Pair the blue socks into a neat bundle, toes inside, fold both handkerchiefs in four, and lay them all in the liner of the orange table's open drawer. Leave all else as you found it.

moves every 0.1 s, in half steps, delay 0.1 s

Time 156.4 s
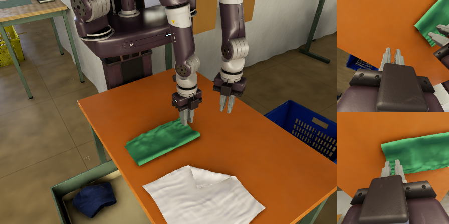C538 R515658438500600500417500445015e497534448 L552644437500600499411500547015e539526469

R498502501500500500517
R502518509498502501500
R507534515498504504500
R509542516498504504500
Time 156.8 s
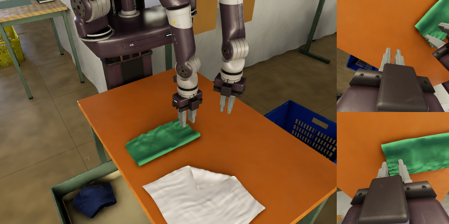C538 R516659438499600500417499445032e498535449 L552644437500600499412500547015e539526469

R508540512497504503500
R504534507
R500526503
R498520501
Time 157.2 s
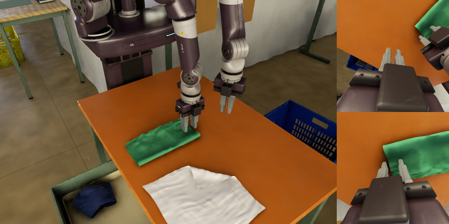C538 R517669440497600498415496447032e502545450 L552644437500600499412500547015e539526469

R497516500
hold
hold
hold
